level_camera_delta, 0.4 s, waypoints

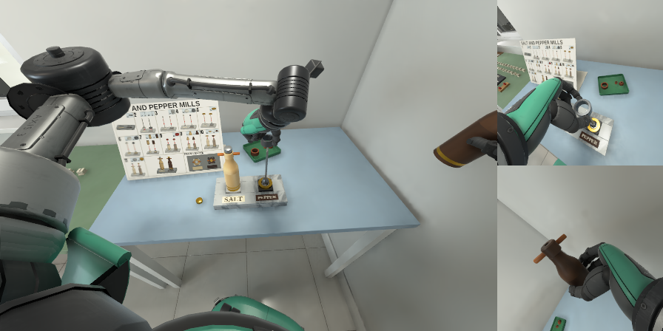R 414 178 239, -40 14 90, 91 0 41, 47, tips 15 14 124, 21 75 125, 5 75 125, -13 72 121, -28 90 109. L 45 278 391, 25 93 27, 73 0 -68, 21, tips 16 -22 124, 16 -72 125, 6 -45 63, -10 -43 56, -22 -42 51. Base. Head 21 40. Camera 529, -2 70 71, 100 3 0

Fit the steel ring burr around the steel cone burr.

R499499499500500500485t501518497i500489498m499496499r500498500l500500500 L503508504500500500485t501488498i501512498m500500500r500501500l501501501 B500500500 E500500
